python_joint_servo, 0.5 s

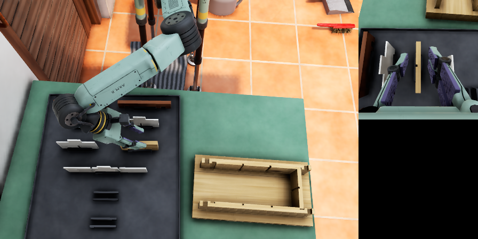R joints -17 120 105 74 80 115 -141, 778 -53 119, -4 61 -80, 100 7 1, 38. Torso joints 595. Base. Camera 1089 78 1048, -38 -1 -93, -7 100 2
arm.servo_j([-0.299, 2.094, 1.839, 1.291, 1.392, 2.012, -2.461])
arm.gripper.move(0.038)
torso.move(0.595)
base.move(0.000, 0.000, 0.000)

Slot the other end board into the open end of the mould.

arm.servo_j([-0.305, 2.052, 1.858, 1.327, 1.404, 1.973, -2.500])
